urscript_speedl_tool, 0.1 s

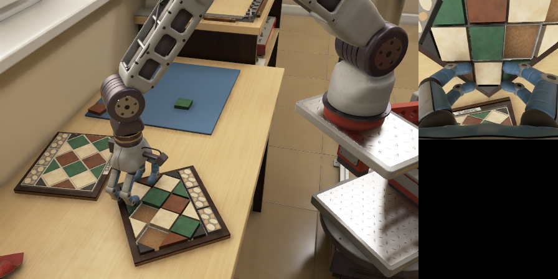R -172 653 694, 0 100 0, -41 0 -91, 48, tips 19 -33 131, 18 31 130, -18 31 130, -18 -31 130. Base. Camera 670, 0 59 81, 100 0 0

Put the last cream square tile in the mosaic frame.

speedl(in_tool([0.001, -0.022, -0.011, 0.00, 0.00, 0.00]), a=5)
rq_move(159)
set_thumb([0.000, 0.000, 0.000])
set_index([0.000, 0.000, 0.000])
set_middle([0.000, 0.000, 0.000])
set_ring([0.000, 0.000, 0.000])
set_base([0.000, 0.000, 0.00])
